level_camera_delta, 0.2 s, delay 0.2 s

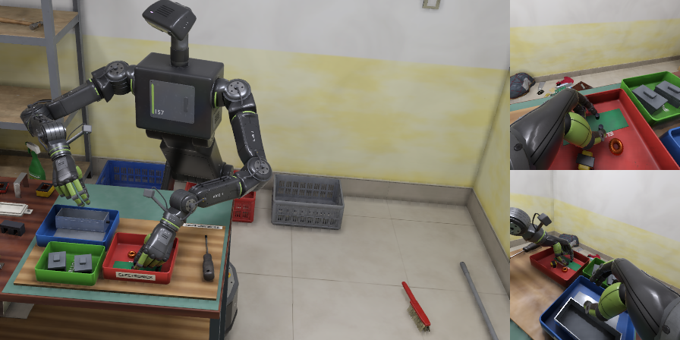R -437 1025 1502, 44 89 -11, 14 -19 -97, 37, tips 15 21 124, 24 73 125, 6 73 125, -10 40 66, -21 39 60. L -260 1135 1347, -57 82 0, 0 0 100, 19, tips 16 -24 124, 15 -72 125, 7 -45 63, -10 -43 56, -22 -42 51. Base. Camera 1165, 4 51 86, 100 -7 0

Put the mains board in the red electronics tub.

R500500500t500499500i500500500m500500500r500500500l500500499 L500500500500500500508t499507500i500496500m500501506r500502504l500502505 B500500500
